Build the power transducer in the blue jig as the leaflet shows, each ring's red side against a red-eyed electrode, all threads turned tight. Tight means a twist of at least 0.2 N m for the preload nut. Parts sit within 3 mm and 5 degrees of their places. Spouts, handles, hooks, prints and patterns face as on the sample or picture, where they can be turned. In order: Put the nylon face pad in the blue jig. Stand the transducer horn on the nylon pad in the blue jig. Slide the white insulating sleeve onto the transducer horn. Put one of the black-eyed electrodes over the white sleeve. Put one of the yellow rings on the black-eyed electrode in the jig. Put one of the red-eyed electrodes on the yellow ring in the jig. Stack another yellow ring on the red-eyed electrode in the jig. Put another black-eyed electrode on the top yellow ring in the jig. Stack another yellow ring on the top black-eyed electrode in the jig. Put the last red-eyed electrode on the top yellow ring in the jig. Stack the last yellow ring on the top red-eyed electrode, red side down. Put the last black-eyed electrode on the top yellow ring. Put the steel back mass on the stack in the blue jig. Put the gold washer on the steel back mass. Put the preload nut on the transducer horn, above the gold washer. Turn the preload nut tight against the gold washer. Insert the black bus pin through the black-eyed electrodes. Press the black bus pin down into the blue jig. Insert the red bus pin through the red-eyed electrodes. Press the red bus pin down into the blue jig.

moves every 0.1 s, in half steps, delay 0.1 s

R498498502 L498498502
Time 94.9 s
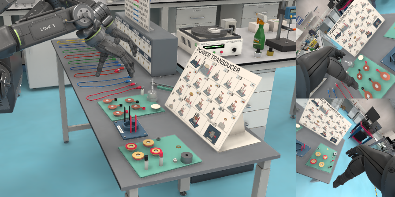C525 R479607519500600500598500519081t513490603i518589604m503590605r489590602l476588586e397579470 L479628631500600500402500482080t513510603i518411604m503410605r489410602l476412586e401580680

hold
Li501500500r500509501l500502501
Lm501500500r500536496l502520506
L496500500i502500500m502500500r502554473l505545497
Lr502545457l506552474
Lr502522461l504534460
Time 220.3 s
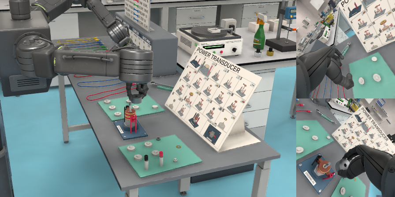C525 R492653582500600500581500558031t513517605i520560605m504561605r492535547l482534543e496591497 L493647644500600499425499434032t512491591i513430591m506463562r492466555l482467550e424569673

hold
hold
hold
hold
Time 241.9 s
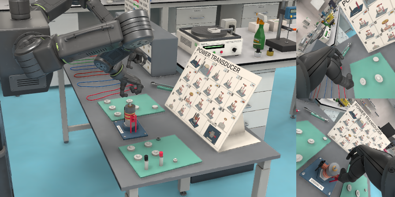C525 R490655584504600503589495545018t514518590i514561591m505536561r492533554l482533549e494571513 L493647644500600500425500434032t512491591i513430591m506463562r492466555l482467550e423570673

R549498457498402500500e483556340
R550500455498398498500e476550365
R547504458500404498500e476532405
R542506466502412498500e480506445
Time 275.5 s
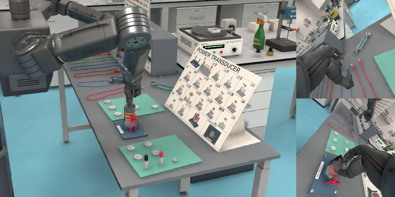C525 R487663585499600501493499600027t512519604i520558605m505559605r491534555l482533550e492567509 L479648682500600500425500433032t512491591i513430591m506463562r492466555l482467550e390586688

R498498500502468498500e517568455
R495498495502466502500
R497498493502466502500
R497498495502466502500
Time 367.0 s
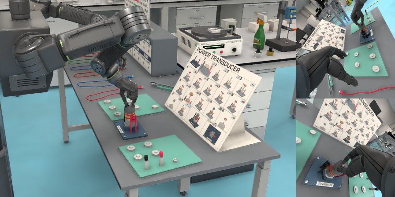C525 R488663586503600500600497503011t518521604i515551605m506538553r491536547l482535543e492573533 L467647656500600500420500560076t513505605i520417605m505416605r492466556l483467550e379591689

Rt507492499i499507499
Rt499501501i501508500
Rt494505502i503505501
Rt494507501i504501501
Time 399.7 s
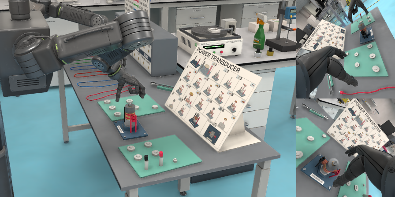C525 R488655581503600501592497539079t513494604i520585605m505587605r492534556l482533550e494572513 L467647656500600500420500560076t513505605i520417605m505416605r492466556l483467550e379591689

R540498433500490500500t500514500i500487500m500487500
R559498402500486500500t500513500i500488500m500487500e480526345
R571498380500484502500t500514500i500487500m500488500e462558303
R574500364500482502500t500514500i500488500m500488500e437580283
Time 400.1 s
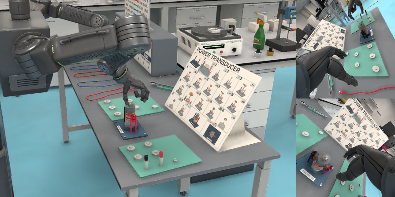C525 R494655571502600501590497544049t513509604i520570605m505573605r492534556l482533550e493573501 L467647656500600500420500560076t513505605i520417605m505416605r492466556l483467550e379591689

R568502355500480502500t500505500i500490500m500488500e408590286
R551504347498480500500t500503500i500495500m500493500e383592303
R532510341498480500500t500502500i500497500m500495500e360584323
R512528337498480500500m500497500e347576349
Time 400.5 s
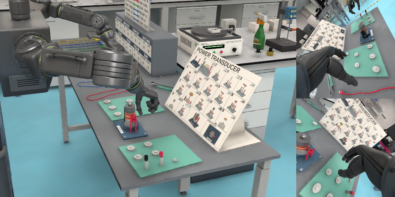C525 R505655549500600501585499553028t513518604i520558605m505560605r492534556l482533550e482585468 L467647656500600500420500560076t513505605i520417605m505416605r492466556l483467550e379591689

R500550337498480500500t500503500i500498500
R492566347498482500500t501515496i499492498m500493498r500500498l501500498
R490572367498484500500t500503500i500499500m500499500r500500499l501500500
R491560404498488500500t500498501i500502501m500501501r500501500
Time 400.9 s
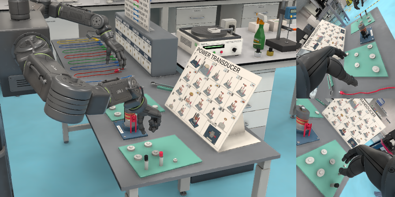C525 R505662525500600501579499562015t513527603i519553604m505555604r492534555l482533549e458596446 L467647656500600500420500560076t513505605i520417605m505416605r492466556l483467550e379591689

R494542438i501505501m500503501r500500501l500500501
R496522469
R497510485t500498500
hold
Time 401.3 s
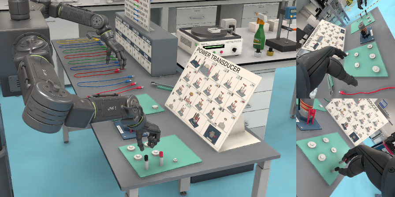C525 R505669515500600500576500565023t513522605i520558605m505557605r492534556l482533550e447599441 L467647656500600500420500560076t513505605i520417605m505416605r492466556l483467550e379591689

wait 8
R498498502
hold
hold
hold
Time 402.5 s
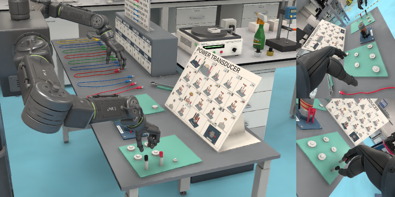C525 R504669515500600500576500565024t513521605i520558605m505557605r492534556l482533550e447599441 L467647656500600500420500560076t513505605i520417605m505416605r492466556l483467550e379591689

R498502500
R498508500500498500500
R498520500
R498530498
R498538500
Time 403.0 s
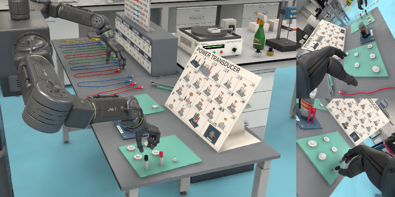C525 R504670515500600500576500565024t513521605i520558605m505557605r492534556l482533550e448599442 L467647656500600500420500560076t513505605i520417605m505416605r492466556l483467550e379591689

R496542499
R496534499
R498524500
hold
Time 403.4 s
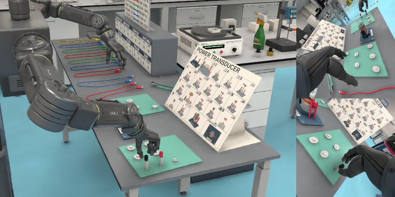C525 R504676515500600500576500565024t513521605i520558605m505557605r492534556l482533550e451599443 L467647656500600500420500560076t513505605i520417605m505416605r492466556l483467550e379591689

hold
hold
hold
Rt500504500i500498500m500498500
Rt500506500i500495500m500495500
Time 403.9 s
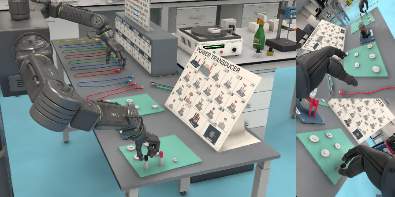C525 R504678515500600500576500565024t513521605i520558605m505557605r492534556l482533550e452599443 L467647656500600500420500560076t513505605i520417605m505416605r492466556l483467550e379591689

hold
Rt500505500i500495500m500495500
Rt500505500i500495500m500495500
Rt500505500i500495500m500495500
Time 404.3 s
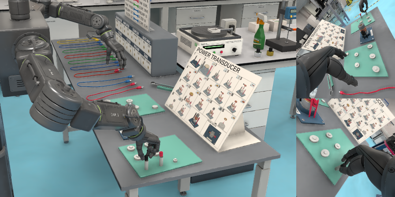C525 R504678515500600500576500565014t513527605i520553605m505553605r492534556l482533550e452599443 L467647656500600500420500560076t513505605i520417605m505416605r492466556l483467550e379591689

Rt500505500i500495500m500495500
Rt500500499i500495500m500501500
Ri500495500m500501499
Rt500500499i500495500
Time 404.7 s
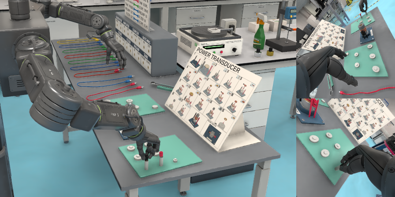C525 R504678515500600500576500565007t513529605i520547606m505550606r492534556l482533550e452599443 L467647656500600500420500560076t513505605i520417605m505416605r492466556l483467550e379591689

Rt500508498i499499499m500496499
Rt501513497i499498498m500494498r500500498l500500498
R498498498t501510498i499500498m500495499l501500498
R498488500i499497498r500500497
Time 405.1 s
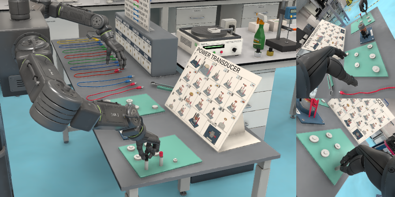C525 R504678515500600500576500565005t512530604i520546605m505550605r492534555l482533549e452599443 L467647656500600500420500560076t513505605i520417605m505416605r492466556l483467550e379591689

R498474500t501508498i499496499m500494498l501500498
R498442500t501509498r500500498
R498410502r500500498l500500498
R496384507t501509497r500500498l500500498
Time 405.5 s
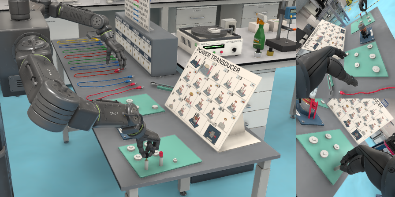C525 R505673515500600500576500565005t513530605i520546605m506550606r492533552l483533547e448599442 L468647656500600500420500560076t513505605i520417605m505416605r492466556l483467550e379591689

R496370520t501510496r500500498
R496366550t502511496i498495498m499493497r500500498l500500498
R498368583t502512496m499492497r500500498
R500388620i498494497m499492496r500501498l500501498
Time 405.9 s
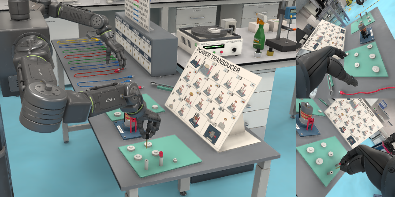C525 R504656517500600500576500565005t513531604i520546605m506550606r492533550l482533545e446599441 L467647656500600500420500560076t513505605i520417605m505416605r492466556l483467550e379591689

R501412647
R498446663i499494498
R493470668
R479488667502502500500t501513496r500501499l500501499e639456638
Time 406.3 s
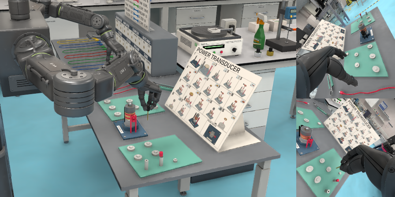C525 R505641537500600499576500565004t513530605i520546605m505549605r492534548l482534543e465592450 L468647656500600500420500560076t513505605i520417605m505416605r492466556l483467550e379591689

R463496666e625458652
R445498660e607458660
R432500658e590462669
R421502651t500513496r499501499e572472680
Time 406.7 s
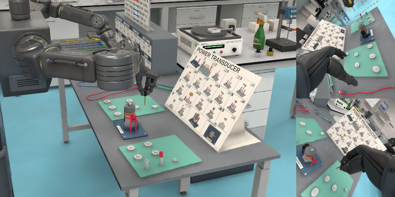C525 R500640566499600499576501565004t513531605i520546605m505549605r492535547l482535543e489584479 L468647656500600500420500560076t513505605i520417605m505416605r492466556l483467550e379591689

R417510647e552460688
R423528627e535470672
R438548604e521492647
R458568567e514520605
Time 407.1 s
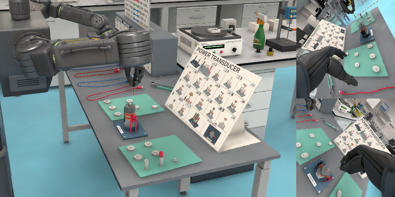C525 R489641586500600499576501565004t513531605i520546605m505549605r491536547l482535542e495580500 L467647656500600500420500560076t513505605i520417605m505416605r492466556l483467550e379591689

R476576536
R489564514
R495546503
R496524499
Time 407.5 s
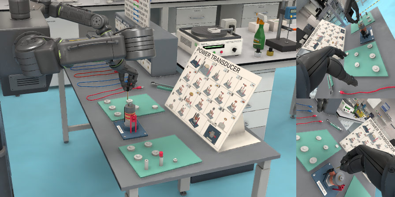C525 R484653595500600500576500565004t513531605i520546605m505549605r491536547l482535542e497585515 L467647656500600500420500560076t513505605i520417605m505416605r492466556l483467550e379590689

hold
hold
hold
hold
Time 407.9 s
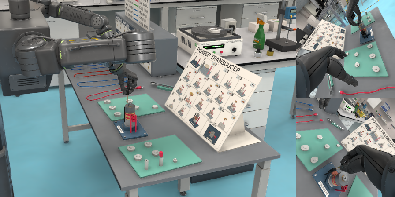C525 R484655596500600500576500565004t513531605i520546605m505549605r491536547l482535542e497586515 L467647656500600500420500560076t513505605i520417605m505416605r492466556l483467550e379590689

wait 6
R501498496
R501498494
hold
R499500496
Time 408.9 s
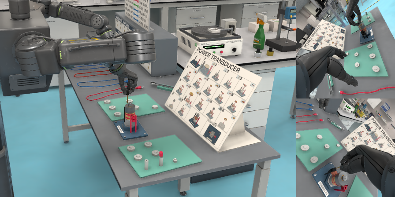C525 R484655595500600500576500565004t513531605i520546605m505549605r491536547l482535542e497586515 L467647656500600500420500560076t513505605i520417605m505416605r492466556l483467550e379590689

hold
Rt499512495i499495498m500492496
hold
hold
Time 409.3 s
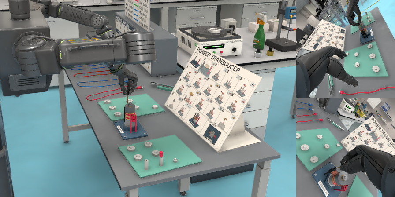C525 R484655595500600500576500565004t513531605i520546605m505549605r491536547l482535542e497586514 L467647656500600500420500560076t513505605i520417605m505416605r492466556l483467550e379590689

hold
R496500497
R496508497500500502500
R496520497
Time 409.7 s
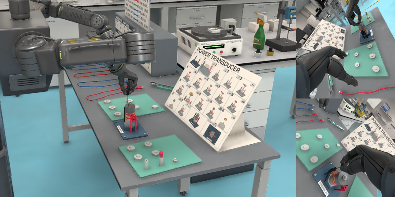C525 R484655595500600500576500565004t512530604i520545605m506549605r491536547l482535542e497586515 L467647656500600500420500560076t513505605i520417605m505416605r492466556l483467550e379590689

R498534498t501509498i500498499m499493497
R498544498
R498548498e502526509
R498548498e499528514
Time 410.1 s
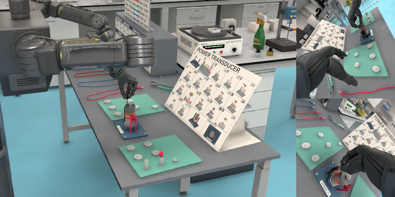C525 R484660595499600500576501565005t512530605i520546605m505549605r491536547l482535542e498589515 L467647656500600500420500560076t513505605i520417605m505416605r492466556l483467550e379590689

R498540498t501511497e500522510 Le502500500
R498528498t501512496i499497499e501518504
Rt501513495m500492496
hold
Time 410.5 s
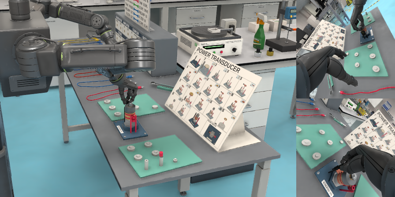C525 R484666595499600500576501565004t513531605i520546605m505549605r491536547l482535542e498592517 L467647656500600500420500560076t513505605i520417605m505416605r492466556l483467550e379591689

Ri499496499m500491496
hold
hold
Rt500506498i499498499m500495498
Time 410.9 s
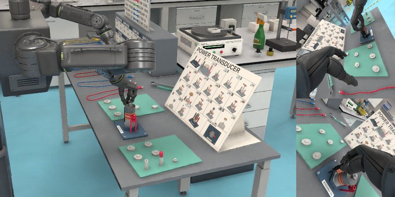C525 R484666595499600500576501565004t513531604i521546605m505549605r491536547l482535542e498593517 L467647656500600500420500560076t513505605i520417605m505416605r492466556l483467550e379591689

R498498498t500501500i500501500m499500500
Rt500499500m500501500
Rt500499500i500502500m500502500
Rt500498500i500503500m500502500
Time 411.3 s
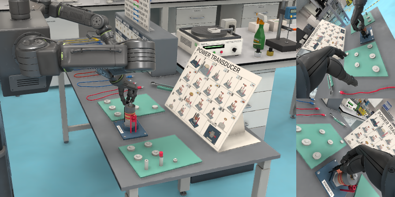C525 R484666595499600500576501565007t513529605i521547605m505551605r491536547l482535542e498593517 L467647656500600500420500560076t513505605i520417605m505416605r492466556l483467550e379591689

Rt500497500i500503500m500503500
Rt500494500i500508500m500507500r500500502l500499502
R498494498m500506500r500499503l500499504
R498482498m500502500r500498506l500499503
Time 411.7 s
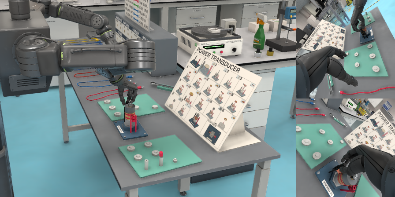C525 R484666595499600500576501565016t513525605i521552605m505555605r491536548l482534543e498593517 L467647656500600500420500560076t513505605i520417605m505416605r492466556l483467550e379591689

R499468496r500499503l501499505
R493466495500500498500
R485472491i499500500r500500502l501499503
R478484489
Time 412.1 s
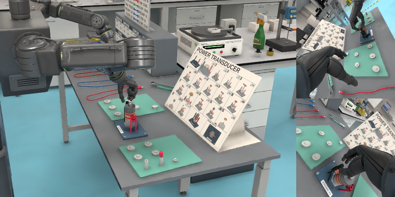C525 R484662595499600500576501565021t513523605i521556605m505556605r491534552l482533548e498591516 L467647656500600500420500560076t513505605i520417605m505416605r492466556l483467550e379591689

R476492489500500498500l500500501
R482504490r500500502
R487514493
R493524495
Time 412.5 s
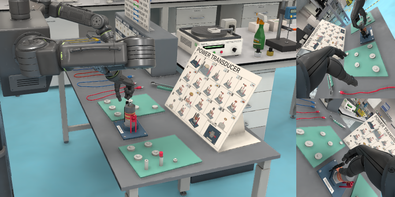C525 R481661594500600500576500565021t513523605i520556605m505556605r491534554l482533550e498590516 L467647656500600500420500560076t513505605i520417605m505416605r492466556l483467550e379591689

R496528497r500500501
R498526498
R498522498e501508504
Rm500502501
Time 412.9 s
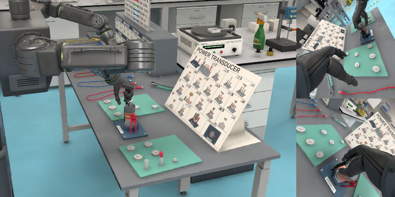C525 R480665594501600500576499565020t513523605i520556605m505554604r491534555l482533550e498593517 L467647656500600500420500560076t513505605i520417605m505416605r492466556l483467550e379590689

hold
Rm500504503
Rm500505504
Rm501506504
Rm501506505
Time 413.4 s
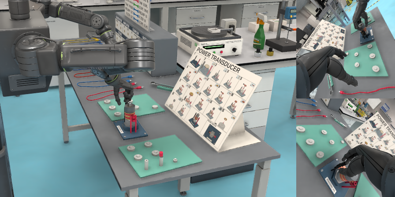C525 R480665594501600500576499565019t512523605i520556605m505553603r491534555l482533550e498593517 L467647656500600500420500560076t513505605i520417605m505416605r492466556l483467550e379590689

Rm501507505
Rm500508506
hold
R499506496m500509505
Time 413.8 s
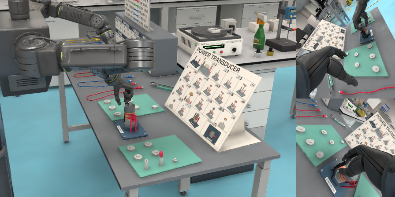C525 R480665594501600501576499565019t512523605i520556605m505553604r491534555l482533550e498593517 L467647656500600500420500560076t513505605i520417605m505416605r492466556l483467550e379590689

R501498494m500510505
R501482494m500510505
R501468496
R498462498m500507503
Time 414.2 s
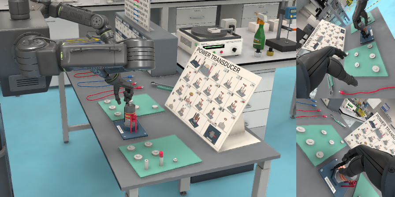C525 R480664594501600500576499565022t512523605i520556605m505560608r491534555l482533550e498592517 L467647656500600500420500560076t513505605i520417605m505416605r492466556l483467550e379591689

R498466498m500498499
R496476497m500494497
Rm500493496
hold
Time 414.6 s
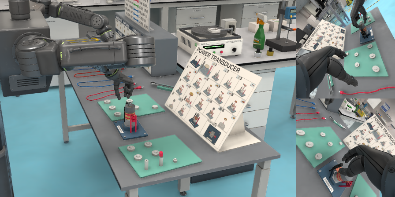C525 R480659594500600500576500565022t512523605i520556605m505559607r491534555l482533550e497589516 L467647656500600500420500560076t513505605i520417605m505416605r492466556l483467550e379591689

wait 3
R498500498
hold
hold
R502486490t500498500i500502500m500501500
R509470477500502500500e496458479
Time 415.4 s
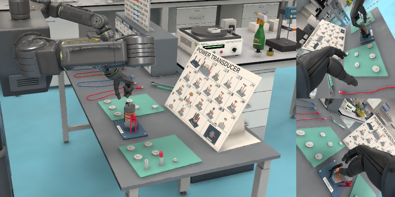C525 R480659594500600500576500565021t512523605i520556605m505556605r491534555l482533550e497589516 L467647656500600500420500560076t513505605i520417605m505416605r492466556l483467550e379591689

R525456448500504500500e491436445
R540454414500508500500e484436405
R557464381500512500500e475466360
R568480357500516500500e464496325
